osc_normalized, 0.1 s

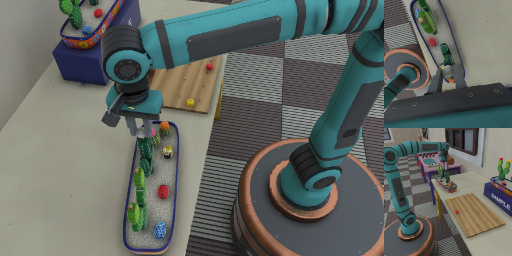R 578 216 989, 0 0 -100, 100 0 0, 25. Camera 375 655 1583, 11 -61 -78, -98 -18 0

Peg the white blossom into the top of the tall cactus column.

[0.001, -0.003, -0.014, 0.000, 0.000, 0.000, 1.00]
